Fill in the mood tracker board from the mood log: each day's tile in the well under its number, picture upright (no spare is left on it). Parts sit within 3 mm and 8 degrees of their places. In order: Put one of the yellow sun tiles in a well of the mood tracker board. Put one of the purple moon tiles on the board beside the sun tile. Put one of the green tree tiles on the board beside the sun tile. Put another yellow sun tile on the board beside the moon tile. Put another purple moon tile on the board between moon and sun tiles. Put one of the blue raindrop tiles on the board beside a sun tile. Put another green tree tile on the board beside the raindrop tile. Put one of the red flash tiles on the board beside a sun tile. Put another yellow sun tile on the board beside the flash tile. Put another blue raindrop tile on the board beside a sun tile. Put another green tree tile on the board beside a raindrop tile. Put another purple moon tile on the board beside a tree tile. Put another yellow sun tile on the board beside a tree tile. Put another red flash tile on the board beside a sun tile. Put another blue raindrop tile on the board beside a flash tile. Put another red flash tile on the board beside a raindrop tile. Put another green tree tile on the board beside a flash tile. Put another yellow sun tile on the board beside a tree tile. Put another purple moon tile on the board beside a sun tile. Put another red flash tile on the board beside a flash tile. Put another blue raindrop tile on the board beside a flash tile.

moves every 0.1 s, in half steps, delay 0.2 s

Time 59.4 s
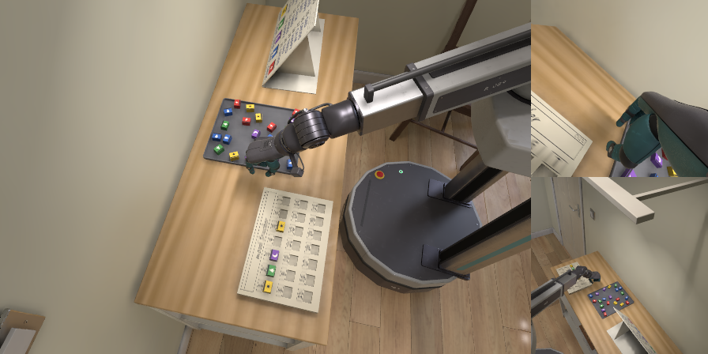C561 R493695358498600500402498520013t515525622i515569623m506537587r491531578l482532570e546640362

R487500535502538498500
R485500534500538498500
R485500534500536498500
R487500535500536500500
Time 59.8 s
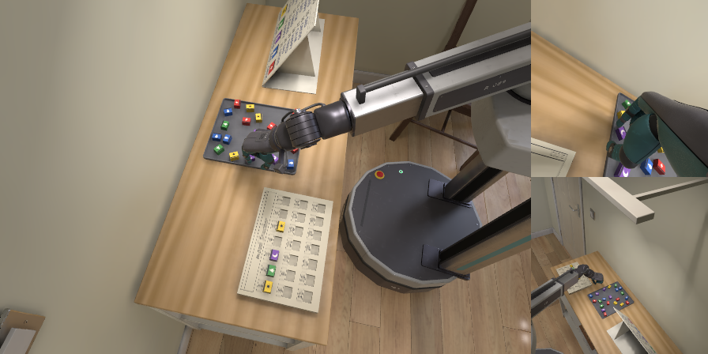C561 R490695365499600501411499546013t515525622i515569623m506537587r491531578l482532570e542640362

R487500535500538500500
R488508533500538498500
R488522529500536498500
R489526525502536500500
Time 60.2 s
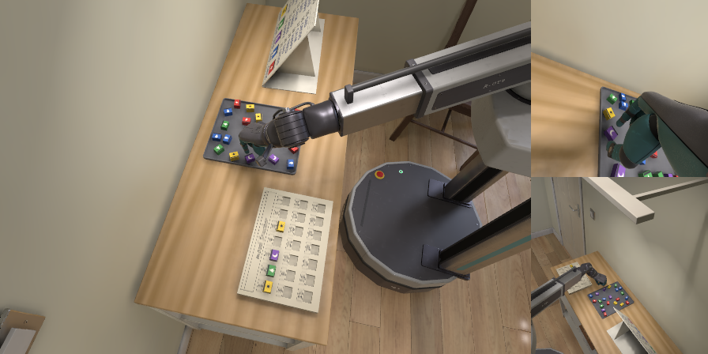C561 R488695372499600500428499569013t515525622i515569623m506537587r491531578l482532570e536640362

R491522521502536500500
R494516515500530500500
R496514512500522498500
R497510508500514498500
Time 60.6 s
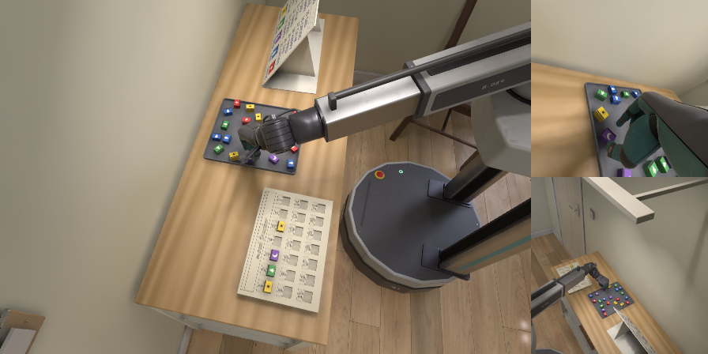C561 R486700377499600500449499586013t515525622i515569623m506537587r491531578l482532570e528645361

R498506504
hold
R500502502500500500500
hold
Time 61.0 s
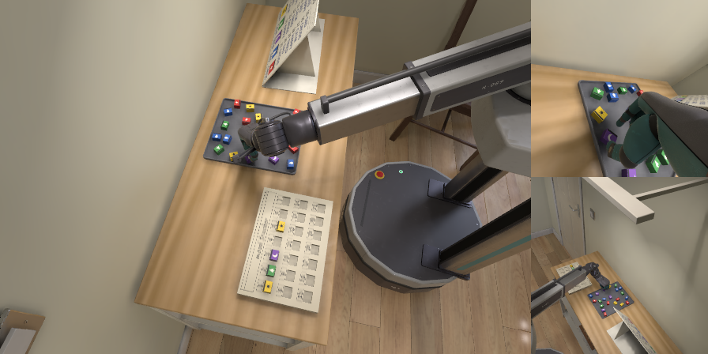C561 R485702378500600500457500590013t515525622i515569623m506537587r491531578l482532570e525647360

hold
hold
R500504500
R502508500
R502514500
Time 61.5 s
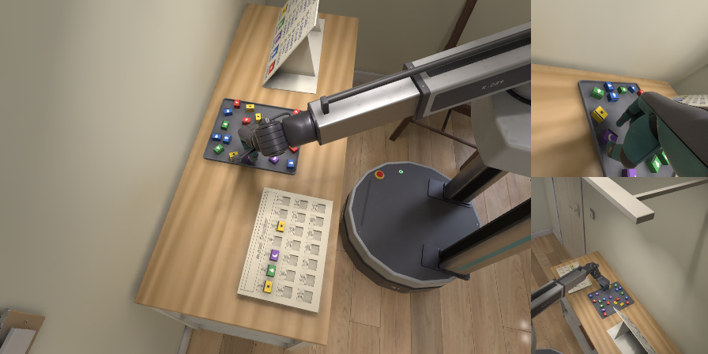C561 R485702378500600500457500590013t515525622i515569623m506537587r491531578l482532570e525647360

R500516500t500502500i500501500
R500514502t500505500i500498500
R500510502t500505500
Rt500505500
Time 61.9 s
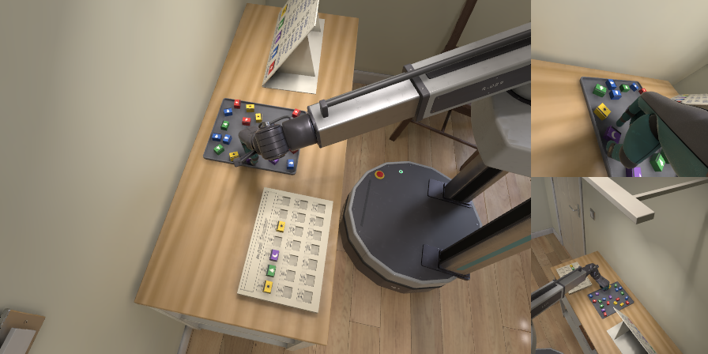C561 R486705377500600501457500590013t515526622i515570623m506537587r491531578l482532570e525649360

Rt500504500i500498500
Rt500504500i500498500
Rt500504500i500497500
Rt499504500i500496500
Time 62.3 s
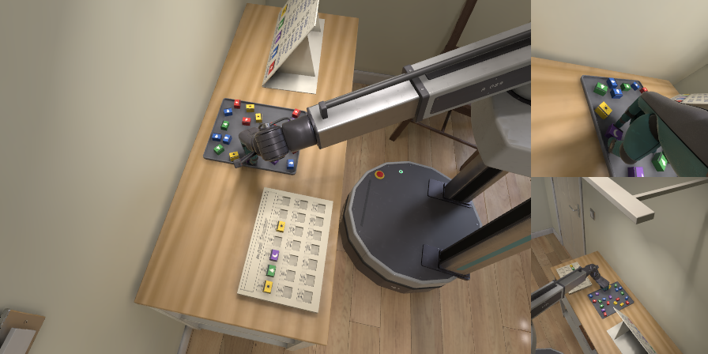C561 R486706377500600501457500590005t515532622i515567623m506537587r491531578l482532570e525650360

Rt500500499i500499500
Rt501506498i501494499m500499498r501500498l501500499
Rt502511496i502488498m500498496r501499496l501500497
Rt502515495i502485497m500498496l502499496
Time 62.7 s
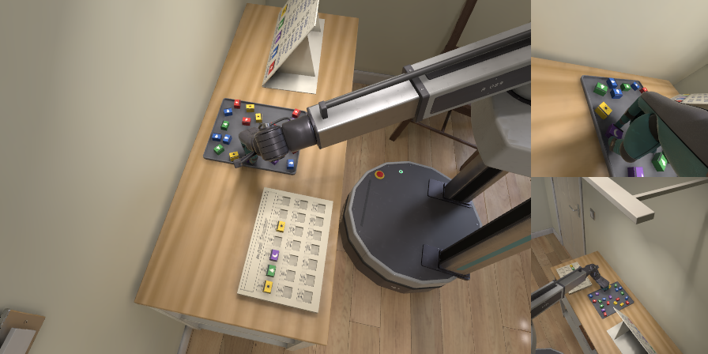C561 R486706377500600501457500590004t515533622i515566623m506537587r491531578l482532570e525650360

Rm500498496r500499496l502499496
Rt501516494i502485496m500498496r500499496l502500496
Ri502486497m500498496r500499496l501500496
Rm500499496r500499496l501499496
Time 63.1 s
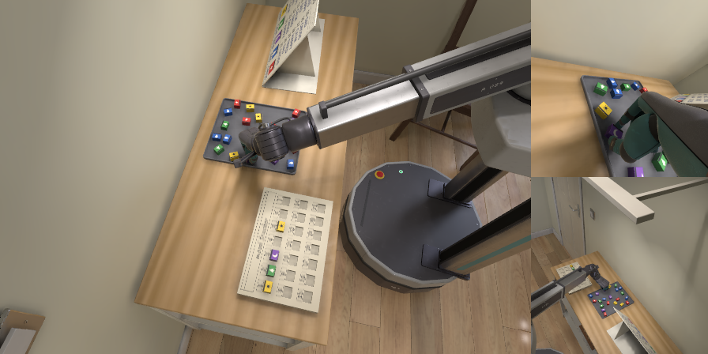C561 R486706377500600501457500590000t515534622i516563622m506534582r492530574l483531566e525650360

Rt502516494m500499496r500499496l501499496
Rm500499496r500499496l501500496
R500498502m500499496r500499496
R500492502m501499496r500499496
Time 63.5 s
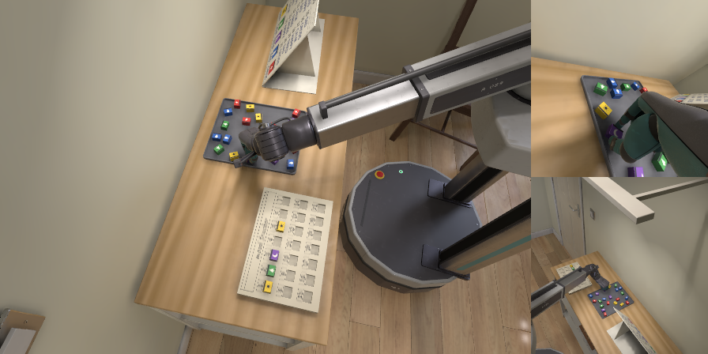C561 R486706377500600501457500590000t515534622i516563622m506533577r492529570l484530561e525650360

R500482502m501500496r500500496l500500498
R500472498500496500500
R503468490500490500500
R508466473500480500500m500500497r500500497
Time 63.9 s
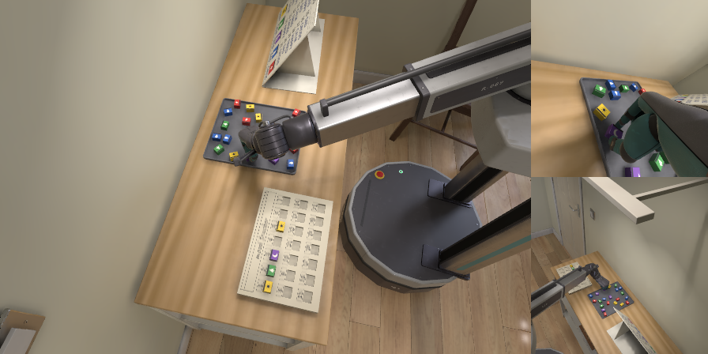C561 R486703377500600500456499590000t515534622i516563622m507532573r492528566l484531557e525649360

R514468455500472500500
R520476436498470500500
R524484422498470500500
R526488409500468500500
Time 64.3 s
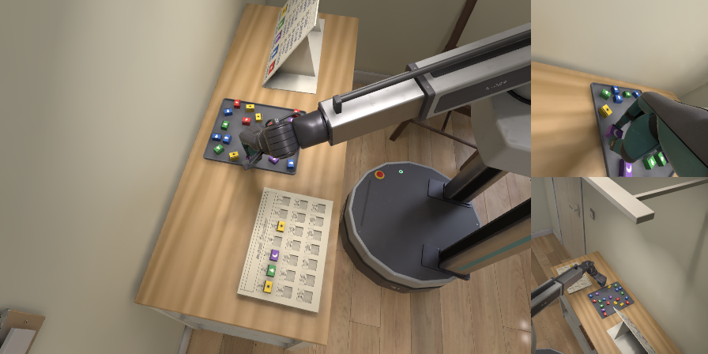C561 R488696370500600501442499582000t515534622i516563622m507532570r492528564l483530556e530643357

R529490403500468500500
R529494401500470498500
R529498401498470498500
R529498401498470500500
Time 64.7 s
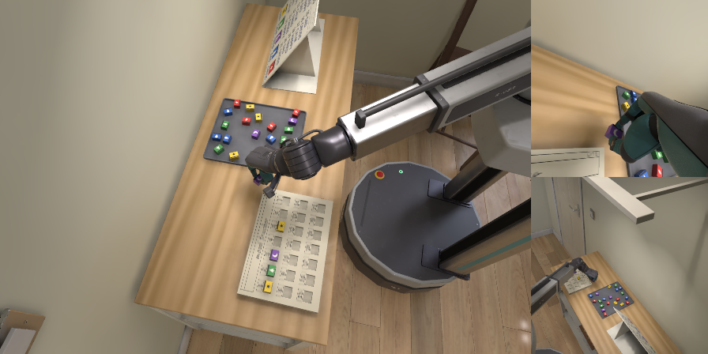C561 R494694349500600501425499566000t515534622i516563622m507532570r492528564l483530556e539640345

R529500403498470500500
R528506409498468500500
R524514420498468500500
R518518436498470500500
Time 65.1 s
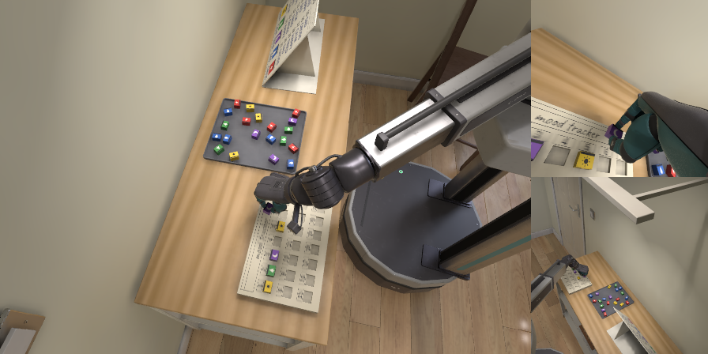C561 R501694327500600502412499547000t515534622i516563622m507532570r492528564l483530556e548640331

R515520449498472500500
R510518467498478500500
R507516481500484500500
R501510492500490498500
